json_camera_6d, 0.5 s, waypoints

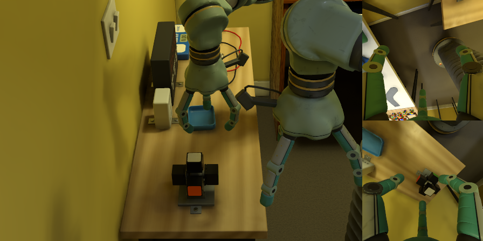R 58 -4 1142, 7 79 61, 1 61 -79, 79, tips 0 -51 147, 40 23 147, -40 23 147. L 183 73 809, 7 80 60, -21 -58 79, 142, tips 0 82 147, 71 -41 147, -71 -41 147. Camera 862, -7 -80 -60
{"right": {"position": [0.058, -0.004, 1.142], "rotation": [0.997, -0.066, -0.034, 0.014, 0.607, -0.795], "gripper": 0.079, "thumb": [0.000, -0.051, 0.147], "index": [0.040, 0.023, 0.147], "middle": [-0.040, 0.023, 0.147]}, "left": {"position": [0.183, 0.073, 0.809], "rotation": [-0.975, 0.182, -0.129, -0.212, -0.579, 0.788], "gripper": 0.142, "thumb": [0.000, 0.082, 0.147], "index": [0.071, -0.041, 0.147], "middle": [-0.071, -0.041, 0.147]}}

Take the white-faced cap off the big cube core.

{"right": {"position": [0.021, 0.038, 1.109], "rotation": [0.997, -0.024, -0.073, -0.043, 0.607, -0.794], "gripper": 0.084, "thumb": [0.000, -0.050, 0.147], "index": [0.043, 0.025, 0.147], "middle": [-0.043, 0.025, 0.147]}, "left": {"position": [0.183, 0.073, 0.808], "rotation": [-0.975, 0.181, -0.130, -0.212, -0.579, 0.787], "gripper": 0.142, "thumb": [0.000, 0.082, 0.147], "index": [0.071, -0.041, 0.147], "middle": [-0.071, -0.041, 0.147]}}
